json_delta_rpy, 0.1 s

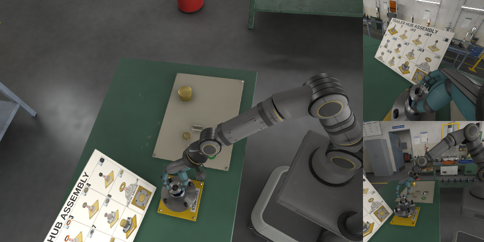R 464 346 133, -18 48 -86, 95 32 -2, 36, tips 12 16 104, 20 65 105, 5 64 105. Base. Camera 201 484 1059, 35 -33 -88, -84 -52 -14

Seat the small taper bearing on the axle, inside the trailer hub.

{"arm": {"position": {"x": -0.1, "y": -0.3, "z": -4.3}, "grip": 0.26}}
